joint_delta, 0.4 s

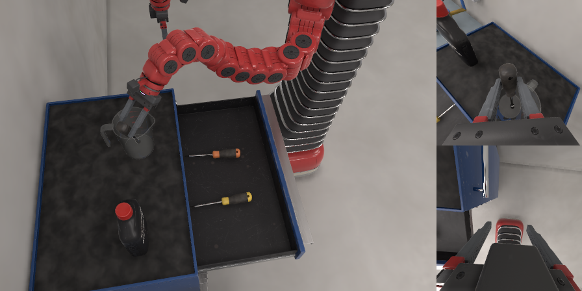R joints 29 37 -33 5 23 -40 46, 592 52 225, 0 0 -100, 0 -100 0, 80. L joints 67 28 -32 13 -25 -32 -148, 736 490 299, 58 38 -72, 70 -68 21, 33. Torso joints 674. Camera 585 1094 1177, -10 -50 -86, -99 16 2

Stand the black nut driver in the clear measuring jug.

L475486506509466499475467
